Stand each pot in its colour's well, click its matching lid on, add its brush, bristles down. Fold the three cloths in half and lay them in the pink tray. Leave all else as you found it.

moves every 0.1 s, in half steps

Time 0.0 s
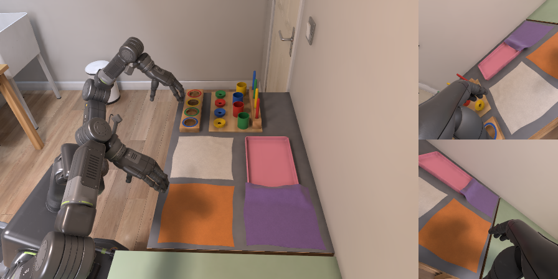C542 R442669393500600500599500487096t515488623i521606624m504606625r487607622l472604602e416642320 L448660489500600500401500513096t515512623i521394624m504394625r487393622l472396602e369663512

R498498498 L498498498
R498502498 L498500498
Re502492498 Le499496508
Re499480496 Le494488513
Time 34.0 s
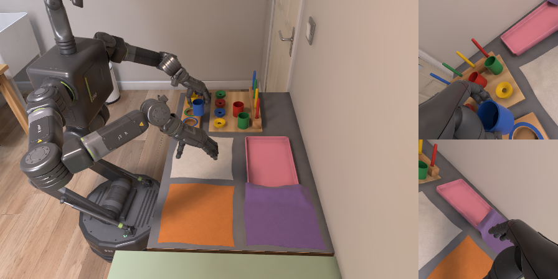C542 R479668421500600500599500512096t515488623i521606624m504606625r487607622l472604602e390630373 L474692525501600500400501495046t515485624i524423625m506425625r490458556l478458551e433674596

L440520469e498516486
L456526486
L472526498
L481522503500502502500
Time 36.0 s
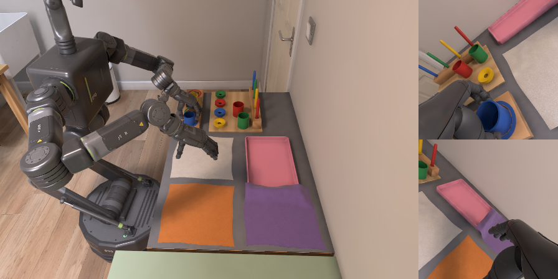C542 R479668421500600500599500512096t515488623i521606624m504606625r487607622l472604602e390630373 L465707522499600500400499497046t514485624i524423625m506424625r490458556l478458551e428681596

hold
Lt501488499i499505499m500506499
Lt499500500i500500499m500501500
Lt499501500i500499500m500499500
Lt500501500i500498500m500498500
Lt500501500i500498500m500498500
Lt500502500i500497500m500497500
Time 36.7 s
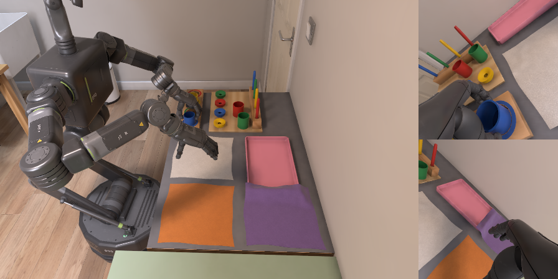C542 R479669421500600500599500512096t515488623i521606624m504606625r487607622l472604602e390630373 L465707522499600500400499497051t514488624i524421625m506422625r490458556l478458551e428681597

Lt500507500i500492500m500491500r500500503l500501503
Lt501512500i500487500m500486500r500501504
Lm500488500r501503504l501502506
Lr500501505l501501503
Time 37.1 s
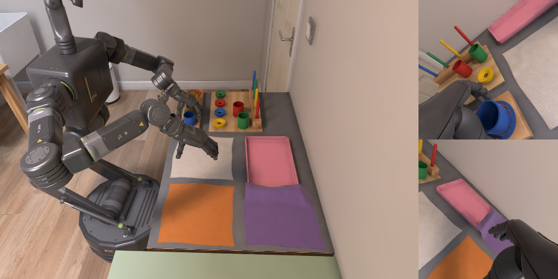C542 R479668421500600500599500512096t515488623i521606624m504606625r487607622l472604602e390630373 L465707522499600500400499497076t514499625i524408625m506408625r490460560l478460556e428681597

Lr500501505l500500503
Lr500500504l500500502
hold
Lr500500502
Lt500499500r500500501l501500501
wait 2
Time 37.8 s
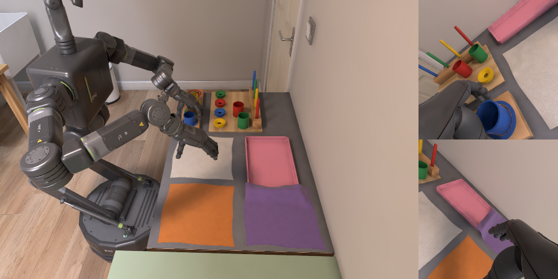C542 R479668421500600500599500512096t515488623i521606624m504606625r487607622l472604602e390630373 L465707522499600500400499497078t515500624i524407625m506407625r490460566l479460559e428681597

L500484502l500501501
L500470502
L498452500
L502442502
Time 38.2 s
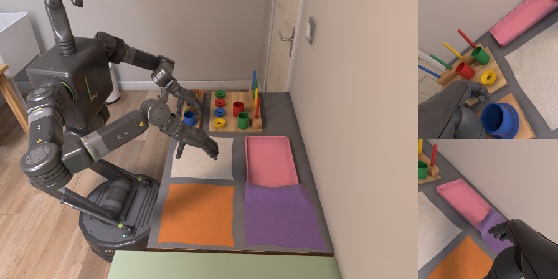C542 R479668421500600500599500512096t515488623i521606624m504606625r487607622l472604602e390630373 L465701522499600500400499497077t515499624i524407625m506407625r490460566l479461560e430679596

L521444507500498500500
L542456516500496500500
L565476523500492500500e515472508
L583492530500492500500
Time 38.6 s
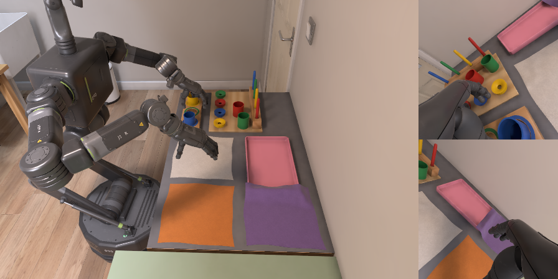C542 R479669421500600500599500512096t515488623i521606624m504606625r487607622l472604602e390630373 L473693525499600500400499493077t515499624i524407625m506407625r490460566l479461560e434674595

L591498531500492498500
L589498531500492498500
L589498531500490498500
L591498529498490498500
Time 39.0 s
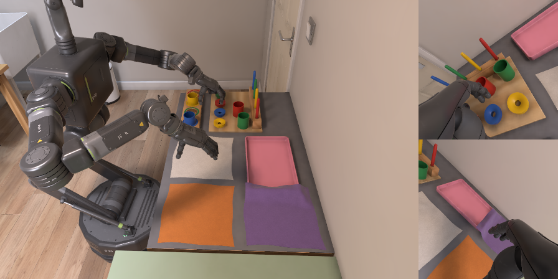C542 R479668421500600500599500512096t515488623i521606624m504606625r487607622l472604602e390630373 L493693531499600501401499487077t515499624i524407625m506407625r490460566l479461560e436670595

L589498529498492498500
L587500530500492498500
L583502528500492498500
L572504522500494498500e519482480
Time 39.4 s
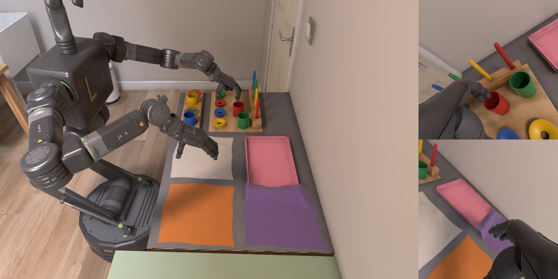C542 R479668421500600500599500512096t515488623i521606624m504606625r487607622l472604602e390630373 L512693537499600500402499481077t515499624i524407625m506407625r490460566l479461560e440668591

L556508518500496498500
L541510512
L527510508
L517506506
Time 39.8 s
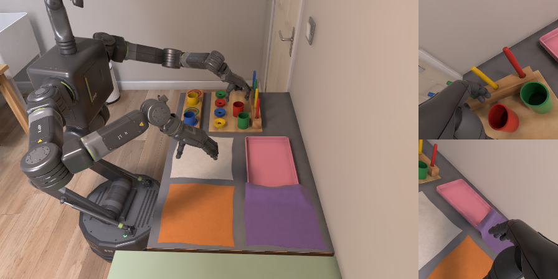C542 R479668421500600500599500512096t515488623i521606624m504606625r487607622l472604602e390630373 L522695540499600500402499479077t515499624i524407625m506407625r490460566l479461560e442665588

L508504503
hold
hold
hold
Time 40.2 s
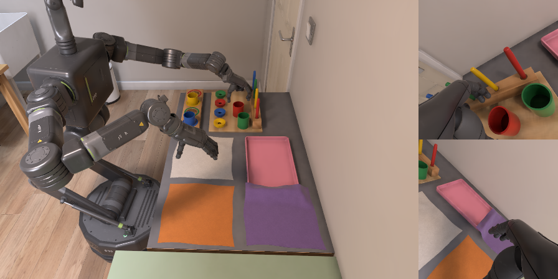C542 R479668421500600500599500512096t515488623i521606624m504606625r487607622l472604602e390630373 L523696540500600500402500479077t515499624i524407625m506407625r490460566l479461560e442666588

L498510500
L498524500
L498536500
L498540502
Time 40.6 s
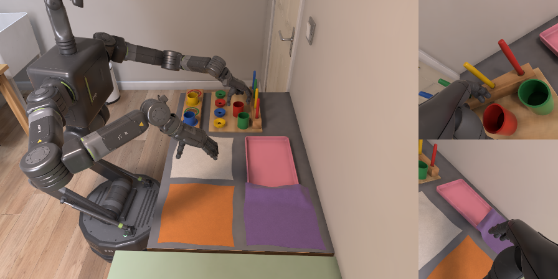C542 R479668421500600500599500512096t515488623i521606624m504606625r487607622l472604602e390630373 L523701540500600500402500479077t515499624i524407625m506407625r490460566l479461560e441668587

L498534502
L498526500
L498514500
hold
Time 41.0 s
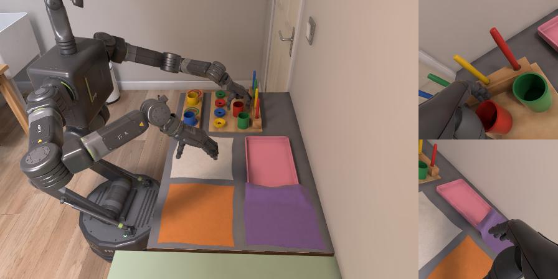C542 R479668421500600500599500512096t515488623i521606624m504606625r487607622l472604602e390630373 L523707540500600500402500479077t515499624i524407625m506407625r490460566l479461560e440670587

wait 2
Lt500495500i500506500m500505500
hold
Li500506500m500505500
Lt500496500i500506500m500505500
